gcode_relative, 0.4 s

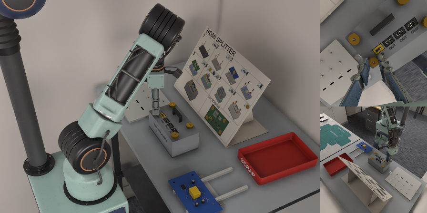R 385 314 960, 0 0 -100, -39 -92 0, 23. Base. Camera -137 -770 1970, 34 69 -64, 89 -45 0

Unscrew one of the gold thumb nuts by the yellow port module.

G91 G1 X0.2 Y0.4 Z0.2 A-0.5 B0.0 C44.2 S33.6
